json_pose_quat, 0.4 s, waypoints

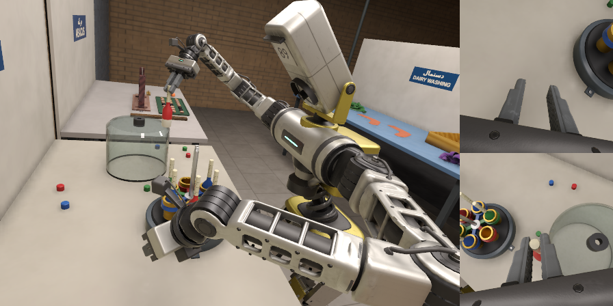R 411 -369 357, 46 45 -77, 71 -70 1, 12. L 474 202 171, 32 -56 -77, -87 -50 0, 30. Base. Camera 525 645 571, -32 -86 -39, -95 28 16
{"right": {"position": [0.411, -0.369, 0.357], "rotation": [0.128, -0.866, -0.364, -0.317], "gripper": 0.012}, "left": {"position": [0.474, 0.202, 0.171], "rotation": [0.172, 0.813, -0.472, 0.296], "gripper": 0.030}, "base": [0.000, 0.000, 0.000]}

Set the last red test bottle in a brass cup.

{"right": {"position": [0.382, -0.222, 0.308], "rotation": [0.196, -0.775, -0.530, -0.283], "gripper": 0.000}, "left": {"rotation": [0.172, 0.812, -0.472, 0.296]}}
